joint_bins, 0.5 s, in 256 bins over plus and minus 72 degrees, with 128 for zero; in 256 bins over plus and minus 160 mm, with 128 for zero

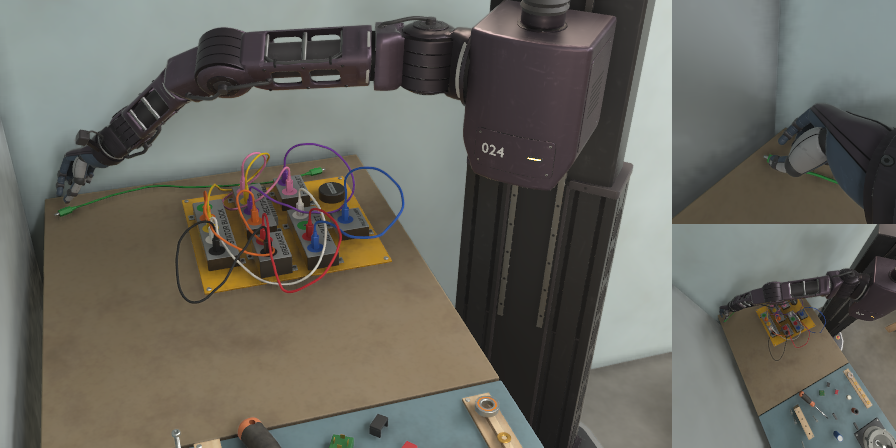R joints 94 62 146 52 -52 -14 -49, 270 -788 39, 53 -22 -82, -39 -92 0, 9, tips 12 24 104, 13 54 105, 5 36 62, -8 34 55, -18 33 50. Torso joints 642. Base. Camera 1184 294 829, -73 -41 -55, -48 88 -1

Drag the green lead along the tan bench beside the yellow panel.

101 121 126 119 129 121 155 29 128 128 128 128 128 128 128 128 128 128 128 128 128 128 128 127 128 128 128
